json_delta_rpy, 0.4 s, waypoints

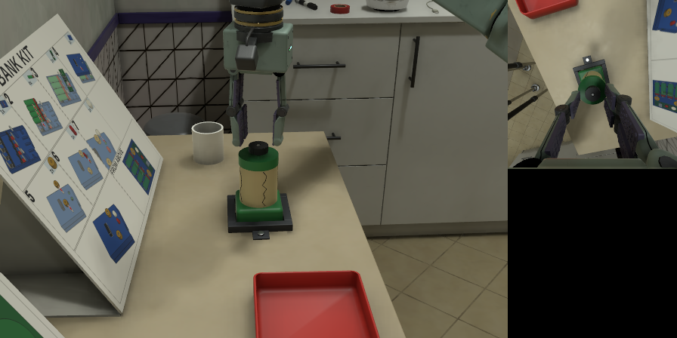R 655 25 141, 0 -1 -100, 98 -21 0, 41. Camera 659 812 474, 0 -89 -45, -100 0 -1

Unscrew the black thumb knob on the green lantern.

{"arm": {"position": {"x": 0.5, "y": 0.0, "z": -16.9}, "rotation": {"roll": 0.1, "pitch": 0.0, "yaw": -0.5}}}
